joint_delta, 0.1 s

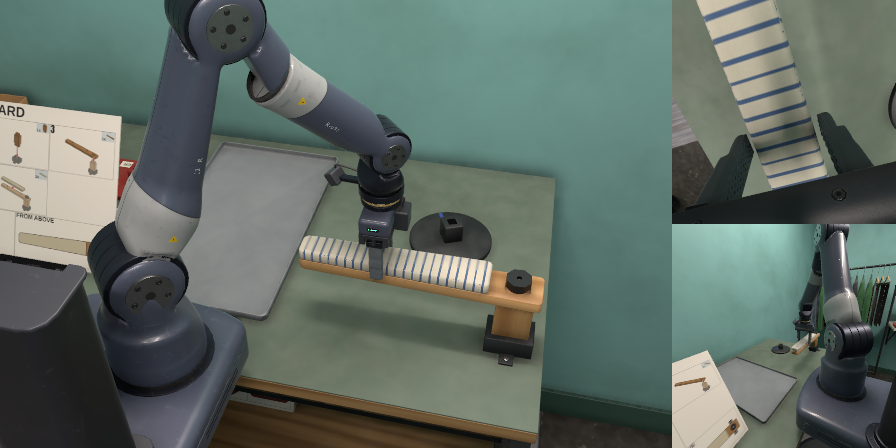R joints 48 30 104 0 45 -137, 313 -284 151, 1 -1 -100, 100 -1 1, 61. Torso joints 542. Base. Camera -606 -467 1008, 74 21 -64, 25 -97 -2

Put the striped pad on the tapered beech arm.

R500500499500502501515 B500500500
